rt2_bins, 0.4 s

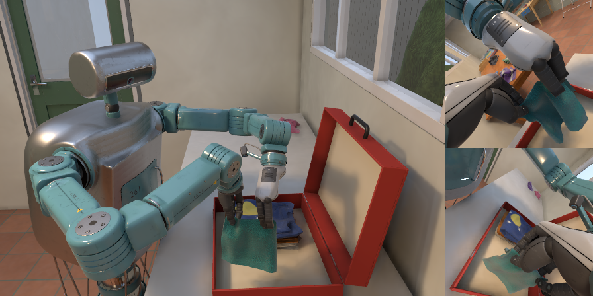R 446 -74 231, 6 -4 -100, -7 100 -4, 5, tips 14 38 123, 19 58 125, 4 58 124. L 533 -64 232, 6 -2 -100, -8 100 -2, 3, tips 18 -39 123, 19 -58 125, 4 -56 124. Base. Camera 695 -821 749, -31 87 -38, 95 32 -5

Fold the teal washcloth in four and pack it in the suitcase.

0 147 91 127 120 119 140 255 128 128 128 128 128 128 128 128 128 148 97 127 124 118 143 255 128 128 128 128 128 128 128 128 128 128 128 128
